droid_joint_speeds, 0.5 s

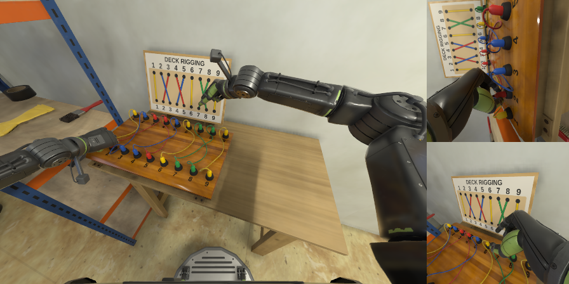R joints 97 27 -90 92 60 -46 104, 602 40 239, 13 70 -70, 99 -15 3, 16, tips 15 25 125, 15 68 125, 6 44 74, -10 40 66, -22 39 60. L joints 75 87 -90 110 49 -24 -19, 515 437 82, 57 45 -68, -62 78 0, 2, tips 13 -35 123, 16 -59 126, 6 -45 63, -10 -43 56, -22 -42 51. Torso joints 410. Base. Head 0 46. Camera 101 -1 520, 70 0 -72, 0 -100 0

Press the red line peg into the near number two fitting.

[0.00, 0.01, 0.00, 0.02, -0.01, 0.00, 0.01, 0.84, 0.000, 0.000, 0.000, 0.000, 0.000, 0.000, 0.000, 0.000, 0.000, 0.000, 0.000, 0.000, 0.000, 0.000, 0.000, 0.04, 0.00, 0.05, 0.07, 0.02, -0.11, 0.01, 0.92, -0.014, 0.079, 0.035, -0.018, -0.083, 0.044, 0.000, 0.000, 0.000, 0.000, 0.000, 0.000, 0.000, 0.000, 0.000, 0.000, 0.000, 0.000, 0.000, 0.00, 0.00]
